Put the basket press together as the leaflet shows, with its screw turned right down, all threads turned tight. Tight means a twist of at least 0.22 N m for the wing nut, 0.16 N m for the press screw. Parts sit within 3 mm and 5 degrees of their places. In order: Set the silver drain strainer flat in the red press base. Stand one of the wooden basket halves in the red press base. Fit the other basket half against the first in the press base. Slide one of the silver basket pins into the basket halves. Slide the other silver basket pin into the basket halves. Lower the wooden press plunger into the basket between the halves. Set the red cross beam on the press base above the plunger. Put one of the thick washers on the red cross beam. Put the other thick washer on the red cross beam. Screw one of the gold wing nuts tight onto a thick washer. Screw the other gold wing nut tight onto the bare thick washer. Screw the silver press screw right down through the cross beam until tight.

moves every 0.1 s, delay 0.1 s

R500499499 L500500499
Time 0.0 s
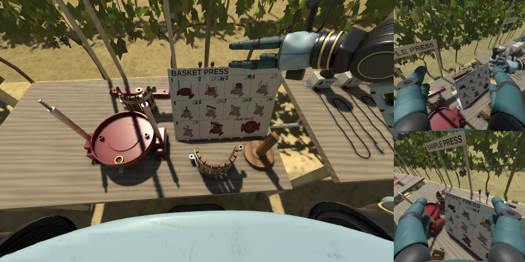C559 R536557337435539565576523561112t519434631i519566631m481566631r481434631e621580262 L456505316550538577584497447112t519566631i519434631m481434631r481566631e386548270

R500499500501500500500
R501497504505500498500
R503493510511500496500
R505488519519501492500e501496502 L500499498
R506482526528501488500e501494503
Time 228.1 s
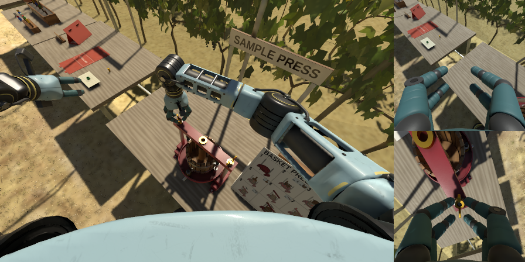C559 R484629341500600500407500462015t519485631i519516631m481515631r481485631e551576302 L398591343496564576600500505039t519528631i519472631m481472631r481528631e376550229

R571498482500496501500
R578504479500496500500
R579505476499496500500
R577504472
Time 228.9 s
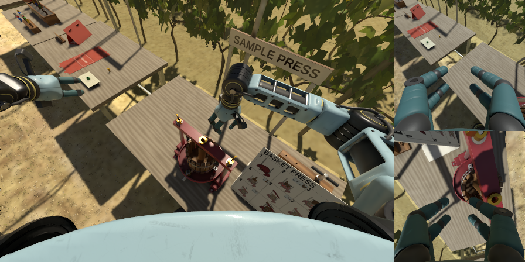C559 R532626327498600502410499457033t519475631i519525631m481525631r481475631e600579290 L398591343496564576600500505039t519528631i519472631m481472631r481528631e376550229

R575499465499501499500
R575499464498502498500
R574498464
R573499463498502499500
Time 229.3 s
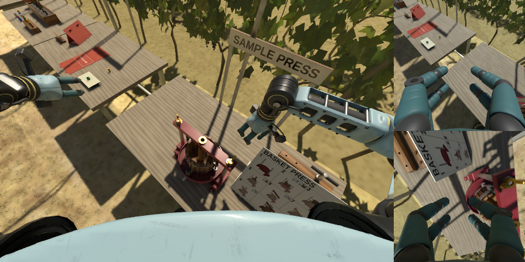C559 R554626317499600502410499457033t519475631i519525631m481525631r481475631e620571270 L398591344496564576600500505039t519528631i519472631m481472631r481528631e375550229

R573500464
R574502465
R574505467499500499500
R574510470499499499500
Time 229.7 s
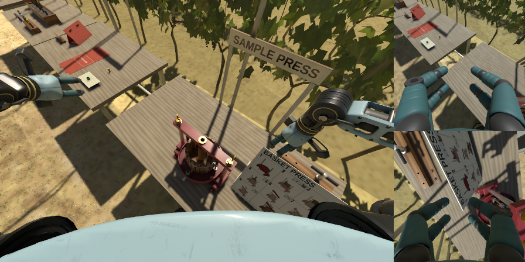C559 R582626304499600500409499459033t519475631i519525631m481525631r481475631e630553246 L398591344496564576600500505039t519528631i519472631m481472631r481528631e375550229

R574516474499498499500e494467461
R574523478499496499500
R572529482500494499500
R570536486500493499500
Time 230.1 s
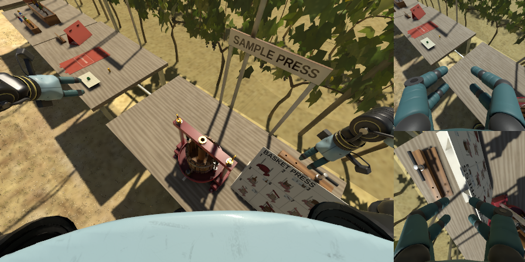C559 R605631296499600499409499458033t519475631i519525631m481525631r481475631e629540231 L398591344496564576600500505039t519528631i519472631m481472631r481528631e375550230

R568542491500491499500
R564547496501490499500
R560552500501489499500
R555555504501488499500
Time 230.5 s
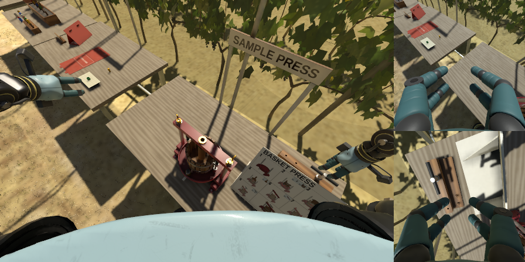C559 R632645291499600499414499448033t519475631i519525631m481525631r481475631e629542233 L398591344496564576600500505039t519528631i519472631m481472631r481528631e375550230

R551558507501487499500
R542553509501488499500
R532543508501490499500
R520528506
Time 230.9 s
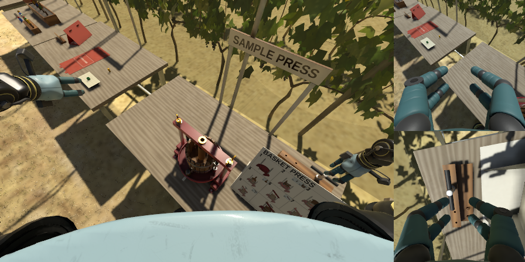C559 R650665293499600500423499436033t519475631i519525631m481525631r481475631e630555243 L398591344496564576600500505039t519528631i519472631m481472631r481528631e375550230

R509515503500497499500
hold
R498501500500499499500
hold
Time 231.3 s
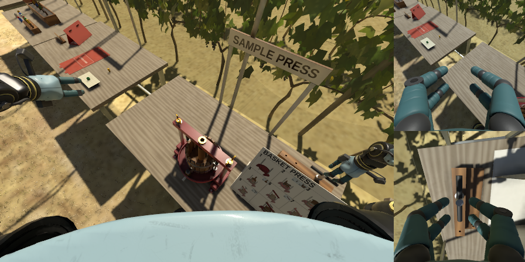C559 R656672295499600500426499432033t519475631i519525631m481525631r481475631e629562248 L398591344496564576600500505039t519528631i519472631m481472631r481528631e375550229

hold
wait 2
R499500499
R498500499
R497500499
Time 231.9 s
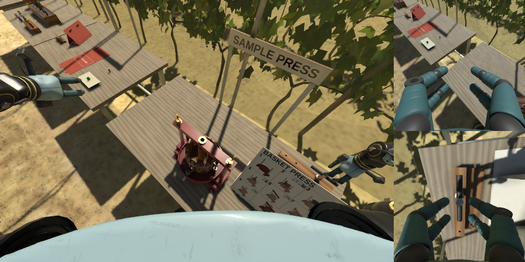C559 R656672295500600500427500432033t519475631i519525631m481525631r481475631e629562248 L398591344496564576600500505039t519528631i519472631m481472631r481528631e375550229

hold
R499499499
hold
hold
R500508500
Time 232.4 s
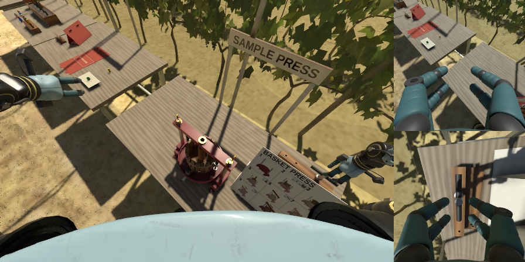C559 R655672295500600500427500432033t519475631i519525631m481525631r481475631e629562248 L398591344496564576600500505039t519528631i519472631m481472631r481528631e375550229

R500517500
R499524500
R500524500t500504500i500496500m500495500r500505500
R500521500
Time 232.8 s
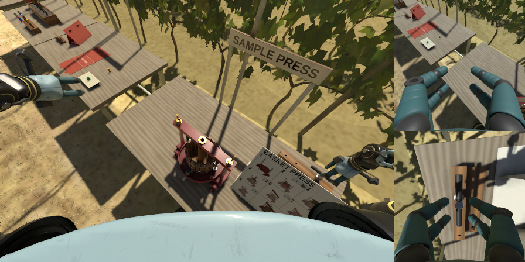C559 R655678295500600500427500432033t519475631i519524631m481525631r481475631e628566251 L398591344496564576600500505039t519528631i519472631m481472631r481528631e375550229

R500518499t500504500i500496500m500495500r500505500
R499511499t500504500i500496500m500495500r500505500
Rt500504500i500496500m500495500r500505500
Rt500504500i500496500m500495500r500505500
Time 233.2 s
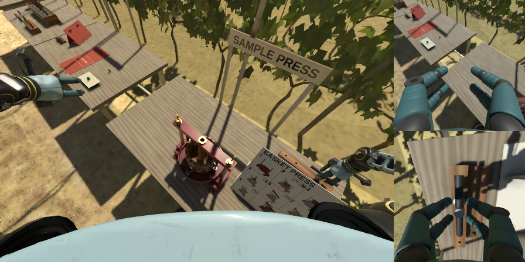C559 R655684295500600500427500432023t519480631i519520631m481519631r481481631e626571254 L398591344496564576600500505039t519528631i519472631m481472631r481528631e375550229

Rt500504500i500496500m500495500r500505500
Rt500504500i500496500m500495500r500505500
Rt500504500i500496500m500495500r500505500
Rt500504501i500496501m500499500r500500499
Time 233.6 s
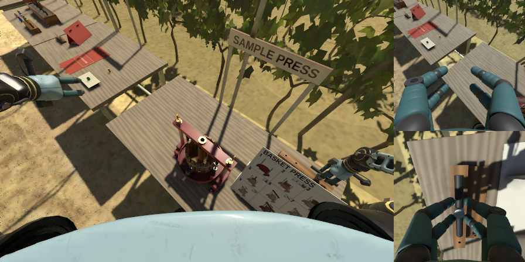C559 R655684295500600500427500432014t519485631i519515631m481514632r481486631e626571254 L398591344496564576600500505039t519528631i519472631m481472631r481528631e375550229

Rt499500500i500500501m500497499r500502499
Rt500507497i500489495m500485494r500514494
Rt500515493i500477488m500474487r500526488
Rt500520490i500470482m500468481r500532482
R500497499t500519490i500472483
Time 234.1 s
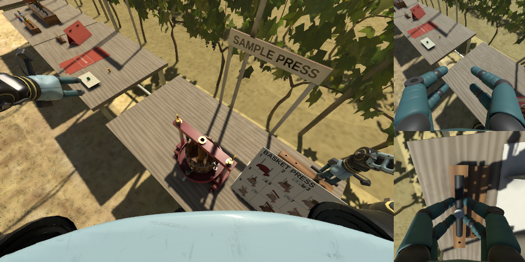C559 R655684295500600500427500432010t518487631i519513631m481513631r481487631e626571254 L398591344496564576600500505039t519528631i519472631m481472631r481528631e375550229

R500488499
R500475499
R500463499
R498455500500499500500
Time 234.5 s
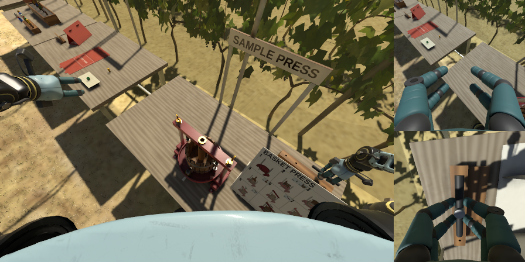C559 R655682295500600500427500432008t518488630i519513630m481512631r481488631e627569252 L398591344496564576600500505039t519528631i519472631m481472631r481528631e375550229

R493446508500493500500
R486439517500486500500
R479437529500477500500
R473438537500471500500
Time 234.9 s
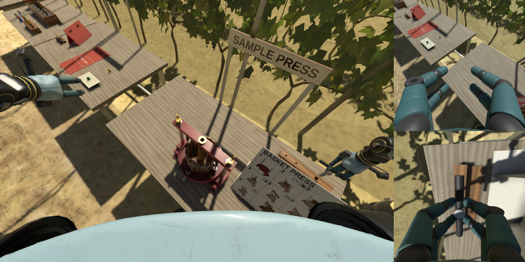C559 R653664298500600500432500427008t518488630i519513630m481512631r481488631e629557246 L398591344496564576600501505039t519528631i519472631m481472631r481528631e375550230

R468440541500466501500
R463442541500464501500
R455446536500462501500
R446450530500461500500
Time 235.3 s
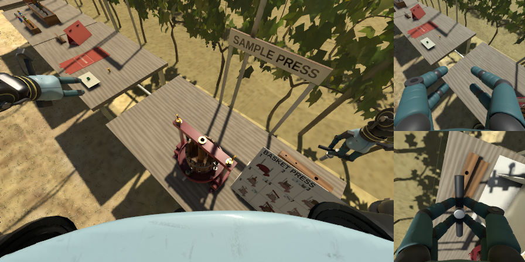C559 R643643311500600500463500407008t518488630i519513630m481512631r481488631e630553244 L398591344496564576600501505039t519528631i519472631m481472631r481528631e375550229

R438455522500461500500
R432460515500461500500
R428466509500461501500
R425471505500461501500
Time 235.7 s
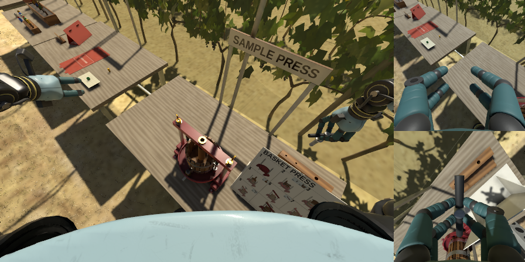C559 R623627320501600500508500400008t518488630i519513630m481512631r481488631e630553246 L398591344496564576600501505039t519528631i519472631m481472631r481528631e375550229

R424475501499462501500
R423478498499463501500
R422480495499464501500e493514532
R421482493500465501500
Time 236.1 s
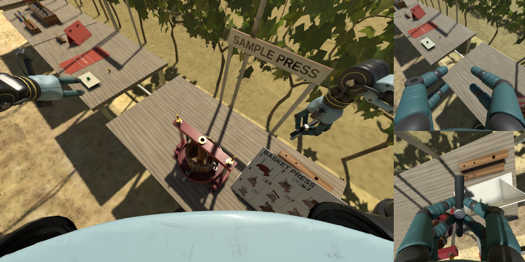C559 R598618321501600500552499414008t518488630i519513630m481512631r481488631e629556252 L398591344496564576600500505039t519528631i519472631m481472631r481528631e375550229

R421483493500464501500
R420484493500463501500
R420485494499462501500
R421485495499461501500
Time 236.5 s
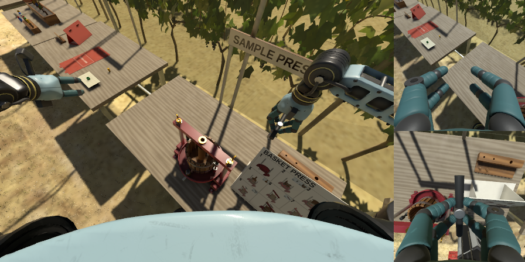C559 R574612320501600500579499439008t518488630i519513630m481512631r481488631e624562265 L398591344496564576600500505039t519528631i519472631m481472631r481528631e375550229

R421487495499459501500
R421489496500458501500e449509556
R421491497500455501500e444498553
R423494499500454501500e442491547
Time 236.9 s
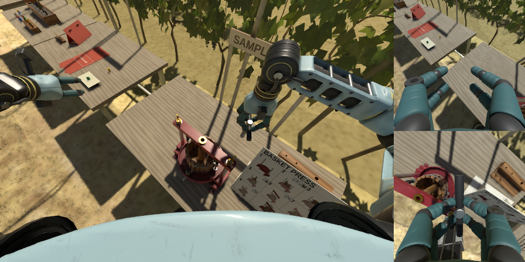C559 R543607318501600500599499489008t518488630i519513630m481512631r481488631e610567285 L398591344496564576600500505039t519528631i519472631m481472631r481528631e375550229

R425497500500453501500
R430502501500455501500t500517492i500471483m500468481r500530483
R448511500500465501500
R468519500501478501500
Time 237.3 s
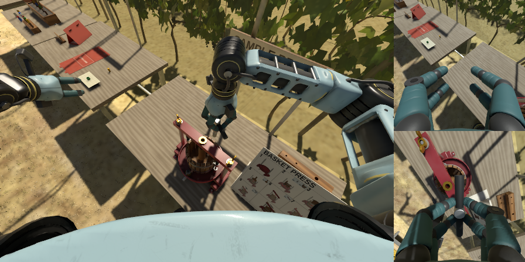C559 R517606318501600499590499543008t518488630i519513630m481512631r481488631e589565300 L398592343496564576600500505039t519528631i519472631m481472631r481528631e376550229

R487518499501490501500
hold
R502503499500499501500
hold
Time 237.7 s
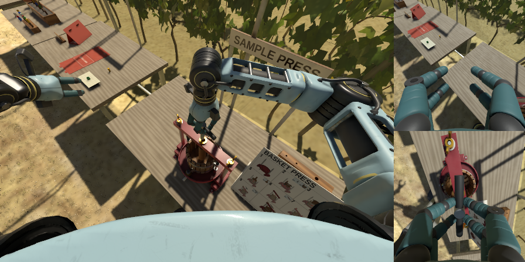C559 R508612318501600500580499560008t518488630i519513630m481512631r481488631e582567303 L398591343496564576600500505039t519528631i519472631m481472631r481528631e376550229

hold
R501500499
R502502499499500500500
R503503499
